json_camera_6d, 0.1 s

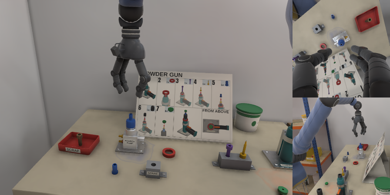R -56 -29 721, -3 94 35, -76 -24 60, 55, tips 0 -40 177, 15 38 178, -15 38 178. Base. Camera 468, 3 -94 -35
{"arm": {"position": [-0.056, -0.029, 0.721], "rotation": [-0.644, 0.249, -0.724, -0.765, -0.243, 0.597], "gripper": 0.055, "thumb": [0.000, -0.040, 0.177], "index": [0.015, 0.038, 0.178], "middle": [-0.015, 0.038, 0.178]}, "base": [0.000, 0.000, 0.000]}

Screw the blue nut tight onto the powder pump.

{"done": true}
